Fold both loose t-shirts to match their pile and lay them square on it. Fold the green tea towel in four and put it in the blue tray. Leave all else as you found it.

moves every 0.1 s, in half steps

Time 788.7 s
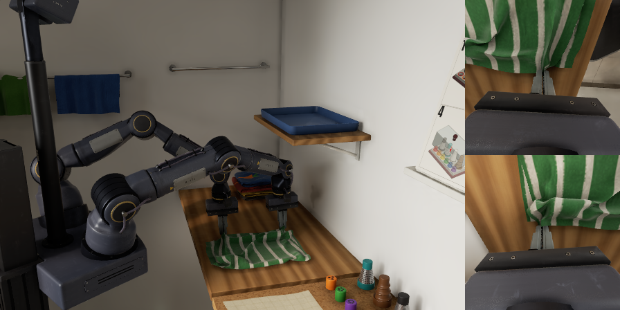C516 R540673619505600501403506478002e485585565 L485673610503600500402503481002e416572616

R501460488503500488500 L499460490501498492500
R502460484503500486500 L499458486501498492500
R502460480501500486500 L500460480501498494500
R502462478501500486500 L502464478501500494500
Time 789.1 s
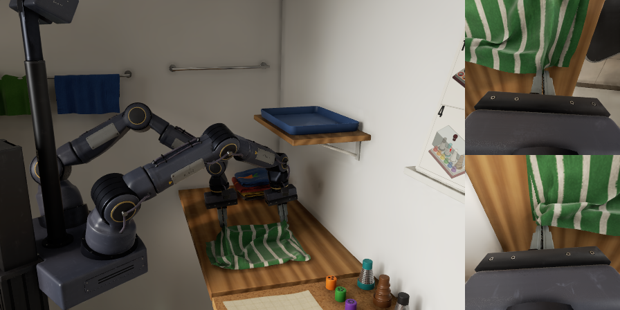C516 R541664616516599503404516478002e484573560 L485663607508600502402508480002e413565615

R504462478503500486500 L504464476501500492500
R504466478503500486500 L503468474501498492500
R502472480501500488500 L502474476
R500480484501500492500 L500482484500500496500
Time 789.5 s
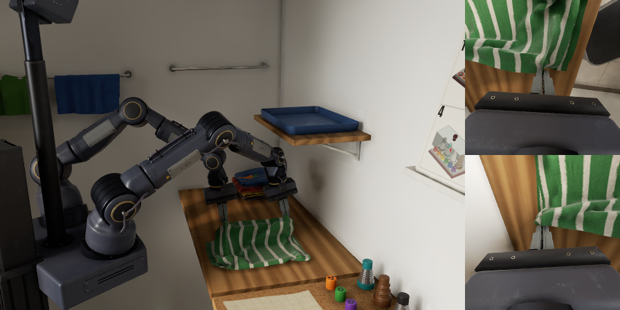C516 R542657611525597505406526479002e481564556 L487657601512599503403513480002e411561612

L501490492
R498496498500500498500 L498496498
hold
hold
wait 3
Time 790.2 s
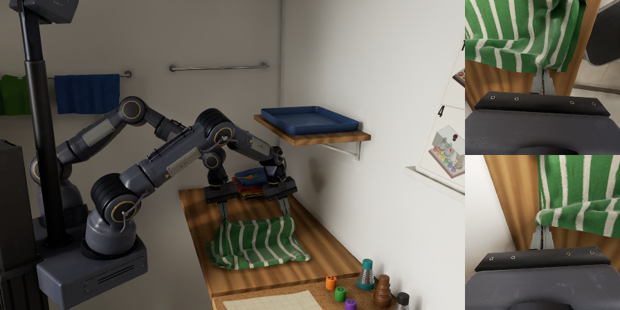C516 R543656610527596506406528479002e480562555 L487656600514599503403514480002e411560611

R498492498503500494500 L498492498502498498500
R499486494505500488500 L499486494503498494500
R499478490506498482500 L499478490505498492500
R499472488506498479500 L499474486505498490500
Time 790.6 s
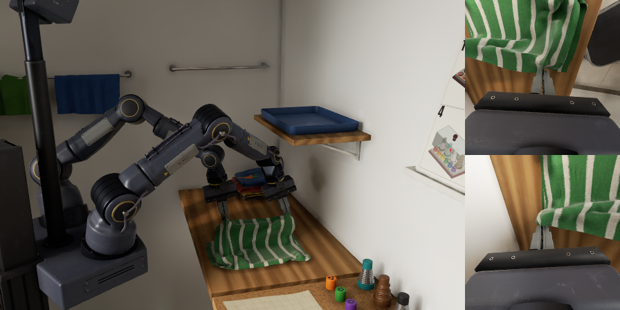C516 R543654609534594509409535479002e478558553 L487653599517598505404517479002e410557609

R500468484508498477500 L502468482505498490500
R500464480509498475500 L502466478507498489500
R500460476508498477500 L503462474507498489500
R503458472508498481500 L503458470505498490500
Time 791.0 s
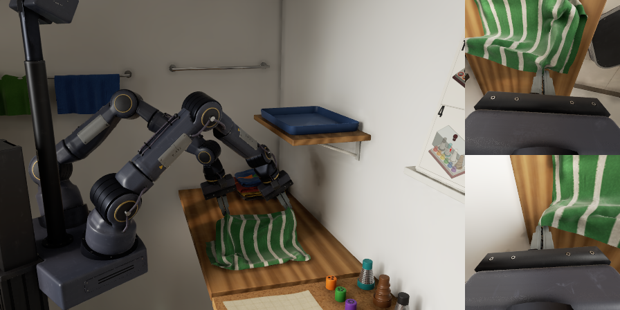C516 R544646605549586515417552481002e471548551 L488646595524597510406526479002e407552604

R505458468508500483500 L503458466505498490500
R506458464506500482500 L506456464507500489500
R506458460506498482500 L506458462507500489500
R506460460507496487500 L506462462507498491500
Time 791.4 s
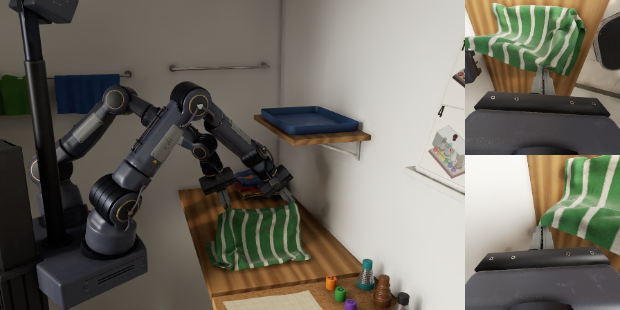C516 R545638597560578520424563483002e464541548 L490638587531594514408533479002e403548597

R506462460507496491500 L506464458507496493500
R506464458507496493500 L506464456509498493500
R506466456507494493500 L506468458509498493500
R507468454507494493500 L506470456509496493500
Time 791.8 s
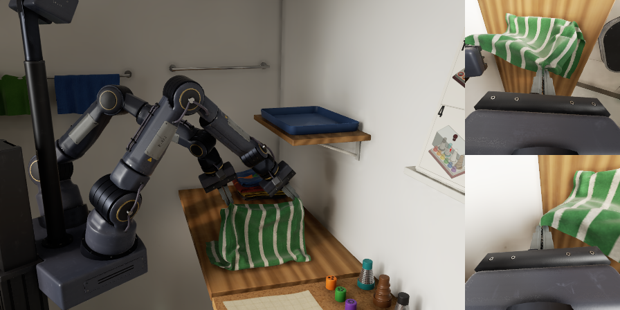C516 R547630588563573526428568484002e460536540 L492630578535591520410539480002e402547588

R507474454507494493500 L507474454509496495500
R507480454507496493500 L507480454509498495500
R509488455506496497500 L509486455507498495500
R509492453506496499500 L509492453506498497500
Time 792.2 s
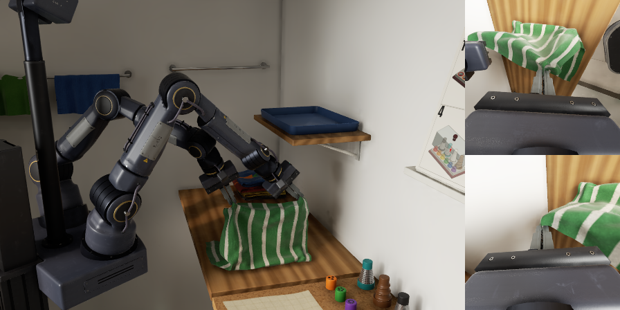C516 R549626578565569532432572485002e460534529 L494626568538589527412544480002e402549579

R509492449504496500500 L509496451506498499500
R507494452504494500500 L507496450506496499500
R509494451 L507494452
R507496452504496500500 L507496452504498498500
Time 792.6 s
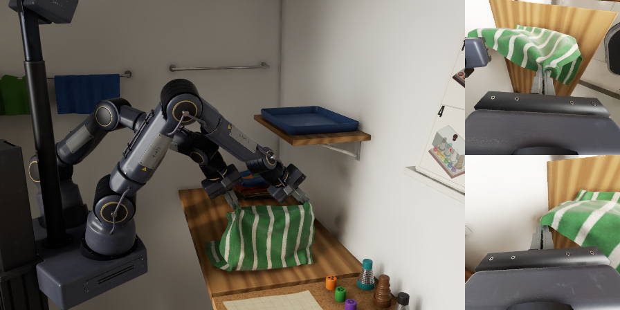C516 R552626567564568536432572485002e462538512 L497625557538587531413545480002e405556570

R506496464 L506498462504498498500
R503496472502498498500 L503498474
R499496488502498498500 L499498488
L496498496500500500500
